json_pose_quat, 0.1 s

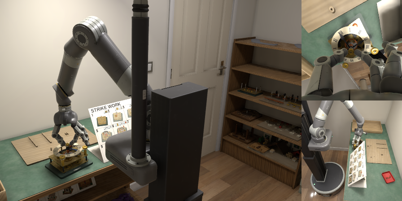R 482 187 138, 1 0 -100, -47 -88 0, 18, tips 0 -24 176, 30 95 175, 0 18 178, -30 99 175. Base. Camera -746 699 842, 71 -61 -35, -65 -76 3
{"arm": {"position": [0.482, 0.187, 0.138], "rotation": [0.001, -0.970, 0.242, -0.002], "gripper": 0.018, "thumb": [0.000, -0.024, 0.176], "index": [0.030, 0.095, 0.175], "middle": [0.000, 0.018, 0.178], "ring": [-0.030, 0.099, 0.175]}, "base": [0.000, 0.000, 0.000]}

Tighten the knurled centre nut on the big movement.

{"arm": {"gripper": 0.031, "thumb": [0.000, -0.030, 0.176], "index": [0.030, 0.115, 0.165], "middle": [0.000, 0.025, 0.178], "ring": [-0.030, 0.118, 0.163]}, "base": [0.000, 0.000, -0.001]}
